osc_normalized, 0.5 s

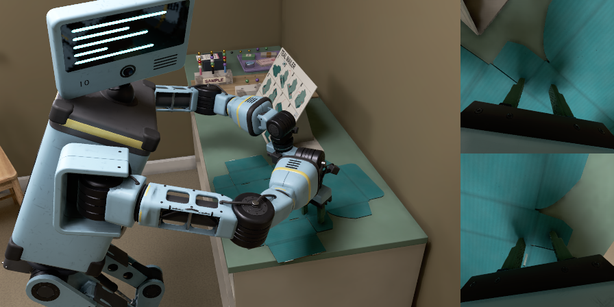R 621 -82 16, 12 8 -99, 55 -84 0, 50. L 601 138 16, 12 8 -99, 56 -83 0, 50. Base. Camera 232 -1115 918, 12 84 -53, 98 -17 -5

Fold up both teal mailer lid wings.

[-0.292, -0.243, 0.001, -0.001, -0.004, -0.144, 0.09, -0.170, -0.241, 0.001, 0.006, 0.002, -0.139, 0.09, 0.000, 0.000, 0.000]
